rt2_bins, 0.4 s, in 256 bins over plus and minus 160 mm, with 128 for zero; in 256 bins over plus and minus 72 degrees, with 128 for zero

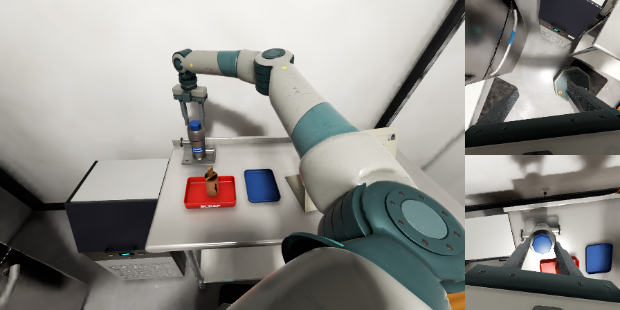R 748 -333 1141, -1 -1 -100, -78 -63 1, 63. L 351 396 1255, 5 1 -100, -3 -100 -2, 128. Base. Head -40 44. Camera 102 -12 1594, 56 -48 -68, -64 -77 2

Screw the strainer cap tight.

0 128 128 128 128 128 133 210 128 128 128 128 128 128 0 128 128 128 128 128
